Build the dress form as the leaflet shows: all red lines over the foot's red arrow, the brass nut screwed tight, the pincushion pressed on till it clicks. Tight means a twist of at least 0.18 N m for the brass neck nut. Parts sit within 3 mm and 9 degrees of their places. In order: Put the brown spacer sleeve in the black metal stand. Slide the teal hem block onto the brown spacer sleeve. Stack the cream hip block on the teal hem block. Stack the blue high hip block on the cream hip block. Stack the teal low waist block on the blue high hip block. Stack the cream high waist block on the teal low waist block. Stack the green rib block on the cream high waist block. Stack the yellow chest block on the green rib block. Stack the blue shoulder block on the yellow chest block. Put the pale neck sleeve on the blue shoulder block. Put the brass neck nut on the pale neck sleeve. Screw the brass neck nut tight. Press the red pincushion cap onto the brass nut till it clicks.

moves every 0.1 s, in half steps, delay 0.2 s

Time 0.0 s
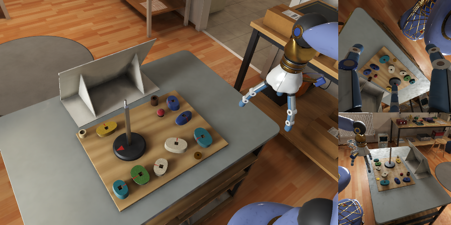C548 R582633380499600500439500421142t500418647i571541647m429541647e605561302

hold
R500498500t500506500i495497500m505497500
R500496500t500512500i490494500m510494500
Rt500511500i490494500m510494500
Rt500509499i491495499m509495499
Rt500506500i491495500m509495500
Rt500505500i490495500m510495500
Rt500506500i490494500m510494500
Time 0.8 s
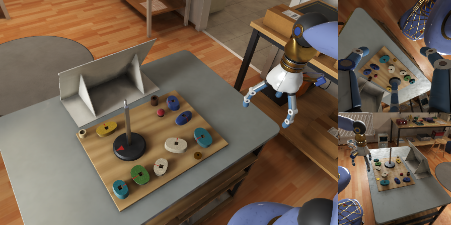C548 R582632380499600500439500421121t500431647i559534647m441534647e605561302

Rt500507500i490494500m510494500
Rt500508500i490494500m510494500
Rt500508500i490494500m510494500 B503503500
Rt500508500i490494500m510494500 B511509500
Rt500508500i490494500m510494500 B522518500
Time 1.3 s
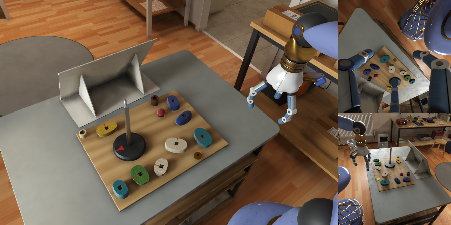C548 R582632380499600500439500421092t500441647i545526647m455526647e605561302

Rt500509500i489494500m511494500 B531527500
Rt500510500i490494500m510494500 B538533500
Rt500512500i495497500m505497500 B543537500
Rt500512500i496498500m503498500 B544538500
Ri499499500 B542536500
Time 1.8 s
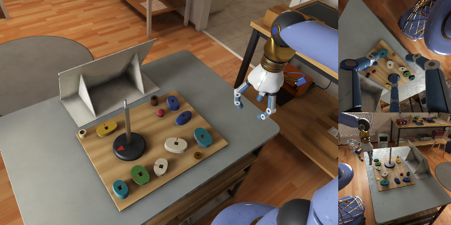C548 R569632379499600500439499421064t500453647i532518647m469518647e589561301

Rt500506499i490494497m510494497 B537531501
Rt500502500i499500500m501500500 B529525501
Rt500504499i496498499m504498499 B519516500
Rt500502500i504502501m496502501
Rt500502500
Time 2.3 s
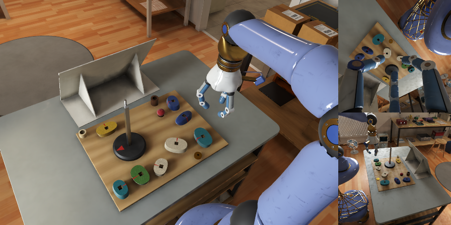C548 R539632377499600500439500421040t500467646i522513646m477513646e563561300

hold
hold
Ri501501500
hold
hold
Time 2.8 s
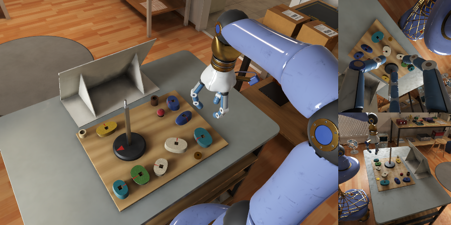C548 R537632377499600500439500421044t500470646i526515646m474515646e560561300

hold
R494510511
R486522526
R473540549
R463554566502500500500
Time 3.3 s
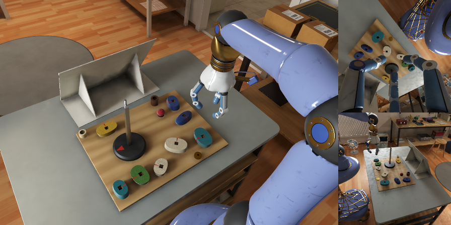C548 R537633378499600500439500421045t500470646i527515646m474515646e559561301

R457564579504500503500
R455568585506500503500
R454570587508500503500
R454572589508500503500
R454572589507500505500
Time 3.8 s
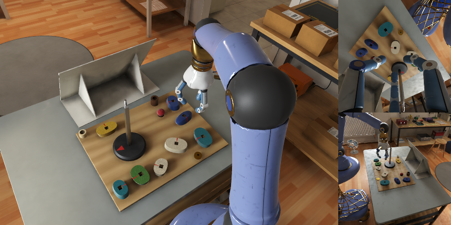C548 R527647395498600501439500421045t500470646i527515646m474515646e536564316

R452572588507500505500
R452572587
R452572587508500503500e458568575
R452574588507502505500e462572572
R452572587507502505500e472576571
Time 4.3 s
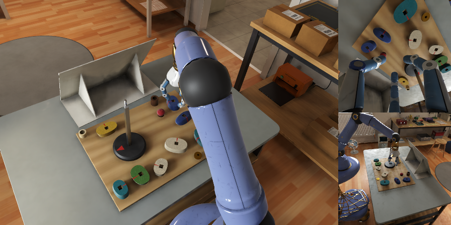C548 R514667420496600505440502420045t500470646i527515646m474515646e520578338

R452572587507500505500e483582570
R450572586507500505500e489590569
R451570584507500505500e495594566
R455564581e504600563
R463552564505500505500e506588549
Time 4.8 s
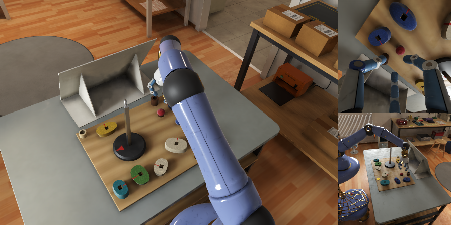C548 R501686442494599509439503421045t500470646i527515646m474515646e513600357

R476536543e508564531
R487516522
R495504509504500503500
hold
hold
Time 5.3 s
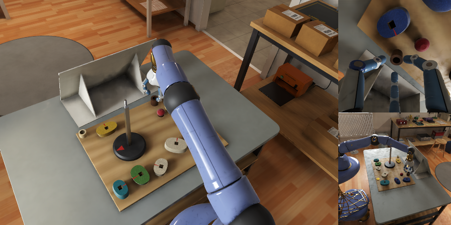C548 R495695455492599511439504421045t500470646i527515646m474515646e515620369

hold
R496512497
R493524495
R495532495
R498530498t500502500i498499500m502499500
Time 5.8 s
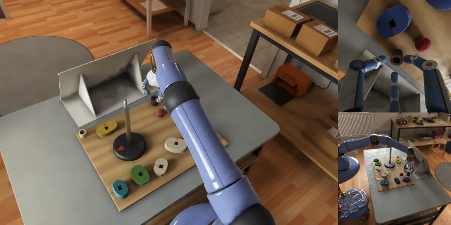C548 R494697454491599512439504421045t500470646i527515646m474515646e514620368

R500520498t500508500i493496500m507496500
R500510500t500511500i490494500m510494500
Rt500511500i490494500m510495500
Rt500502499i497498498m504498498
Rt500504497i492496496m507496496
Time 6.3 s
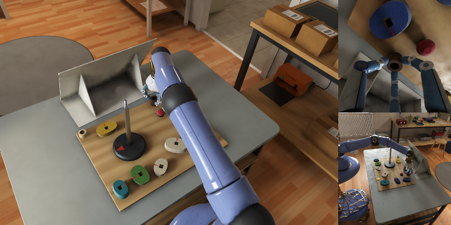C548 R493702454491599512439504421032t500477647i521512647m479512647e513622369

Rt500507496i489494494m511494494
Ri490494495m510494495
R500500500m510495495
Rt500507497
hold
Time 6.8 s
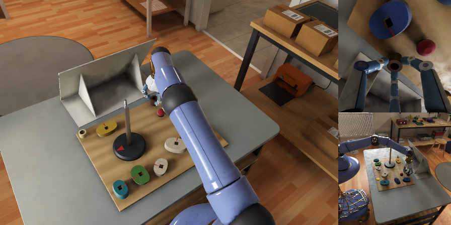C548 R493703454491599512439504421031t500477646i521512646m480511646e513622369

hold
R500484500
R498466498
R496442487
R491424475500502500500
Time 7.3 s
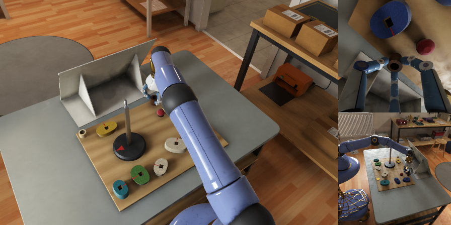C548 R493701454491599512439504421031t500477646i521512646m480511646e513621369

R482406453
R474400434
R470398421498504500500e478412424
R469398417e480418419
R467398417498504498500
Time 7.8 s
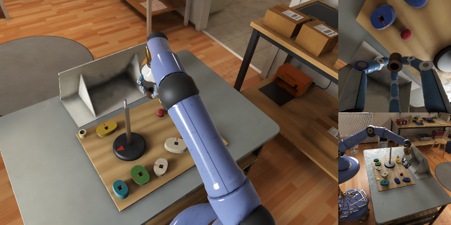C548 R489679443491599513438505422031t500477646i521512646m480511646e511604359

R468396419
R470396421498502500500
R470394421498504500500
R469398417
R467404415498504498500
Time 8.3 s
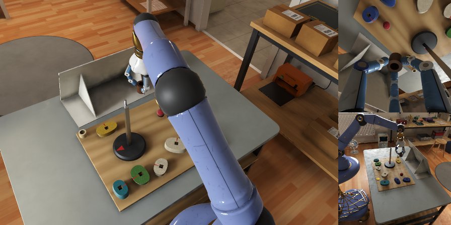C548 R482653422491599513436504424031t500477646i521512646m480511646e509584338

R466422407e515462429
R466444405498502500500e517466430
R472474420
R483496443
R492506471
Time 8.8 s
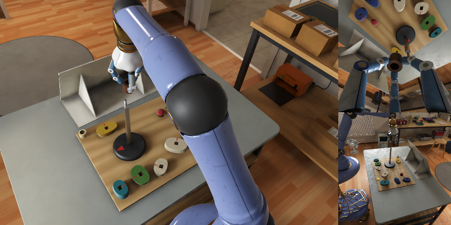C548 R474633399491599513434504425031t500477646i521512646m480511646e514573319

hold
hold
hold
hold
R500504498498500498500t500506497i492494496m508496497
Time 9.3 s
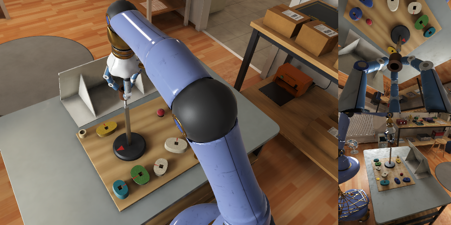C548 R472634393492599513434504425031t500477646i521512646m480511646e516570315

R499514496t500505498i493495497m507497498
R499526496496500497500t500504498i494496497m506498498
R501536496i495496498m505498499
R500538498t500504499m505498498
R500532500i495497498m504498498
R502526500t500503499
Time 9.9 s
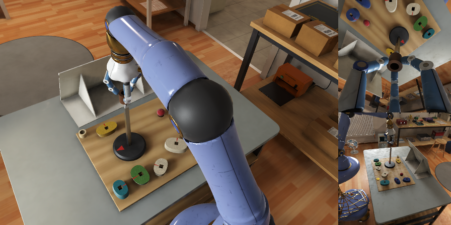C548 R472639392493599510434504425031t500476646i521512646m480511646e515571315

R502526500
R500530500i496497498m504498499
R500536500502500500500
R500540498506500501500
R501540496512500502500
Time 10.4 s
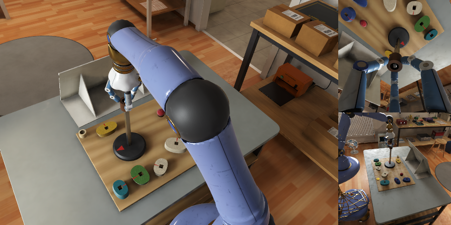C548 R472646392493599510434503425032t500476646i521512646m479511646e514572316

R503540496522502505500
R503538494531502510500
R503538492535500511500e522482455
R503538492537500511500e514488457
R501542494535500511500
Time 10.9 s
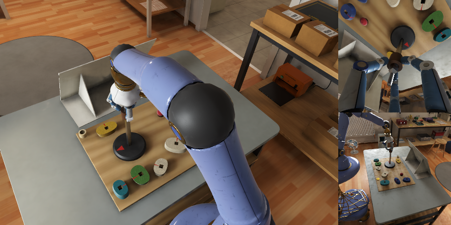C548 R472658392490596524433511427032t500476646i522512646m479512646e516570311

R503548494529500508500
R503558496518500504500i496499499m504498498
R500570498
R502576500
R502576500i498498500
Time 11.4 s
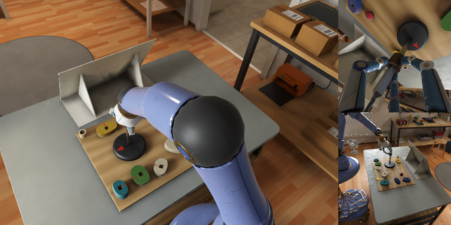C548 R472670391483586548431524432033t500475646i521511645m478511647e515569304

R500574500
R500574500
R502574498
R502568498
R500546498
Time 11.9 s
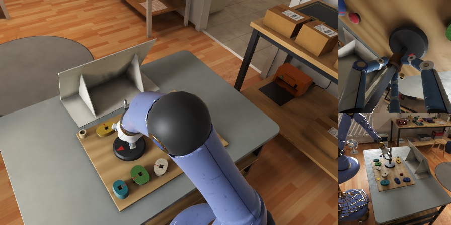C548 R472687392483586549431525432033t500475646i522512646m478512646e506575313

R500522500
hold
hold
hold
R500498500t500502499i498499500m503498499
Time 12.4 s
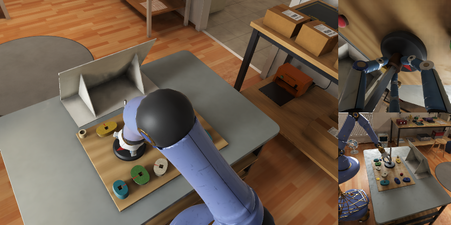C548 R472699392483586549431525432034t500475646i521512646m478512647e502580319

Rt500499500i499500500m501500500
R500498500502500500500i501500500m499501500
Rt500499500i502501500m498501500
Rt500498500i502501500m498501500
Ri502501500
hold
Rt500499500i501501500m499501500
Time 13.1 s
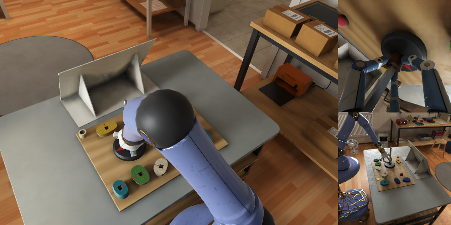C548 R472699392483585549431525432038t500473646i523513646m476513647e502580318

R500498498t500497500i502502500m498502499
R503488492t500492500i507505500m493505499
R508478483498502500500t500487500i512507501m489507500
R523470467494504499500t500483500i515509500m485509500
R539470453490506499500t500482500i516510500m484509500
R561480452486508500500t500482500i517510500m484510500
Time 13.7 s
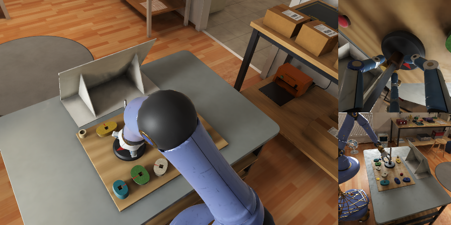C548 R473697390483586549431525432054t500464646i530517646m469517646e503578316

R577490464482510500500t500482500i517510500m484510500
R586498489480512499500t500486500i513507500m487508500
R589502510480512497500
R589504526480512497500e552490547
R588504534482512498500e544498546
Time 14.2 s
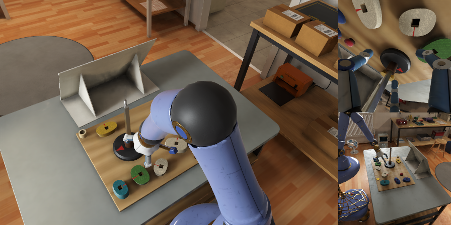C548 R489693381486591539426516435109t500437647i554531647m446531647e517570314

R586506540482510498500i501501500e538502547
R585506543484510498500
R583508543484510498500
R583508543484512498500
R583510543484512496500
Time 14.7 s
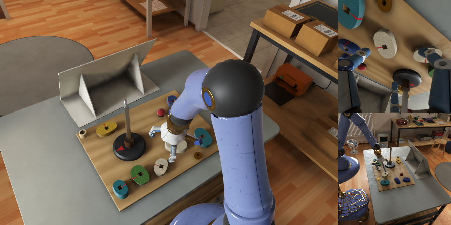C548 R512694389491596526420508441116t500434647i557533647m443533647e529569326

R583510543484510496500
R583510543484510496500
R585512542484512496500e507530551
R581512541485512494500e505532551
R578510538487510494500e511534552
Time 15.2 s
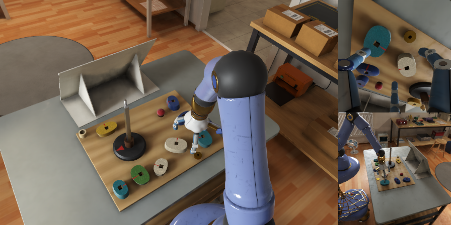C548 R531696399495599513415503447117t500434647i557533647m443533647e535574339

R562508532490508497500
R545506522492506497500
R523502511496504497500
R507500505
hold
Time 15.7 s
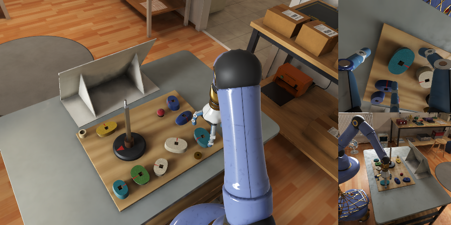C548 R551699409499600501411499455117t500434647i557533647m443533647e538581351

hold
hold
hold
R498514500
R498528502
R500536502
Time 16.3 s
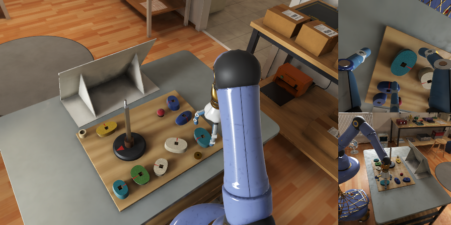C548 R552699409499600501410500456117t500434647i557533647m443533647e538582352

R500534500t500503500i498499500m502499500
R500524500t500509500i493496500m507496500
Rt500512500i490494500m510494500
R500502500i490494500m510494500
Rt500506500i501500500m499500500
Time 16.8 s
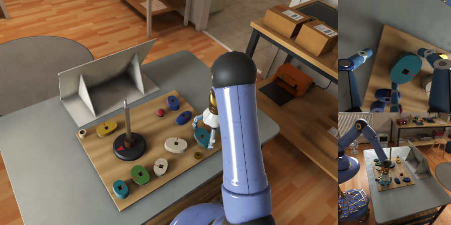C548 R552707410499600500410500456107t500439647i554531647m446531647e538586356

Rt500501500i499501500m501501500
Rt500494500i494498500m506498500
Rt500498500i488495500m512495500
Rt500502500i486493500m514493500
Rm514494500
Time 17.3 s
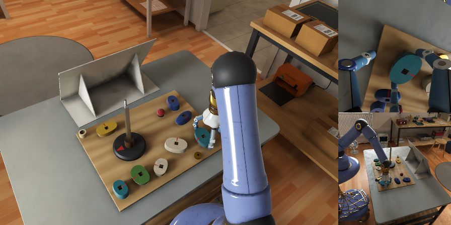C548 R552707410499600501410500456101t500443647i552529646m448529646e538586356

hold
hold
hold
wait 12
R498486500
R496470499
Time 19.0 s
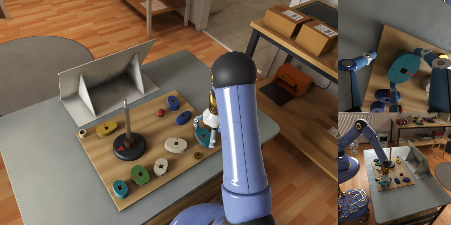C548 R552707410499600501410500456096t500447647i551525647m449525647e538586356

R486448496
R474430495
R451416491500498500500
R429408489498496500500
R413408487498496500500
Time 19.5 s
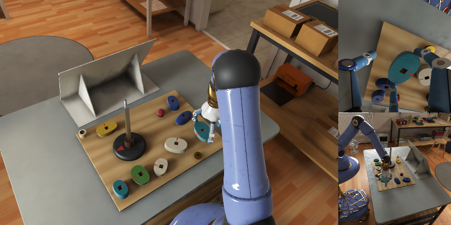C548 R548695409499600501410500456095t500447647i551525647m449525647e537580350

R407412486498496500500e475472442
R407412486500494500500e479476447
R407412486
R409410486498496502500
R409408486498494502500
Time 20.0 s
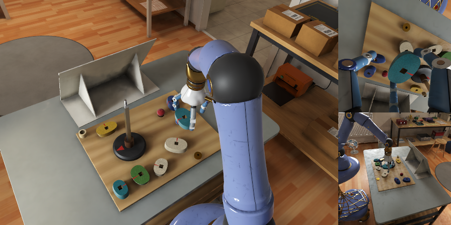C548 R526671405500600501412500452095t500447647i551525647m449525647e532572334

R411408486
R409408486498496500500
R407414486498496500500
R403422485500494502500
R397440484500494502500
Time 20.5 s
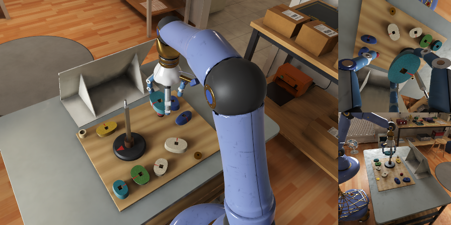C548 R502647400500600500414500449095t500447647i551525647m449525647e530569326

R397462484
R417490487498496500500
R445508491
R474510497
R490504499
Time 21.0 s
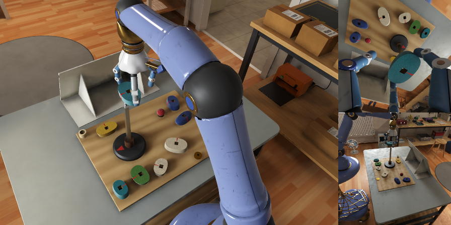C548 R479637396500600500416500445095t500447647i551525647m449525647e522572327

hold
hold
hold
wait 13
R500506500499500504500
R500514502497498506500
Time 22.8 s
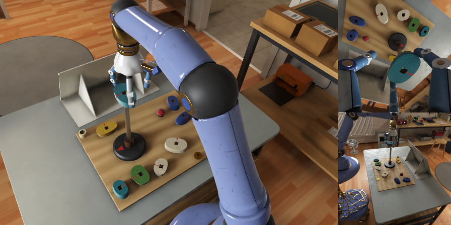C548 R477638396500600500416500445095t500447647i551525647m449525647e520573327

R500526500
R500536500498498502500
R500536500
R502532502500500502500
R500528500
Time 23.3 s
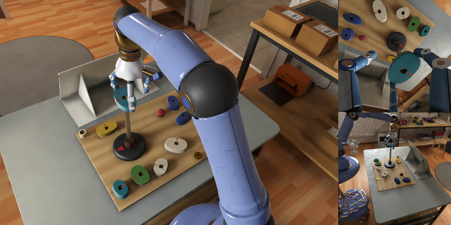C548 R477644396497600498417496444095t500447647i551525647m449525647e520573328

R500526498
R500530500500500502500
R502538502497500504500
R502546502492500513500e498508514
R502548502485500522500
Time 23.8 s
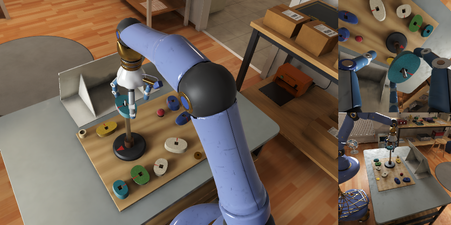C548 R477652396495600497417495444095t500447647i552524647m450524647e519574329

R504550503482502526500
R504550503482502526500
R502556500487500521500
R502562502492500515500
R502568502495500507500
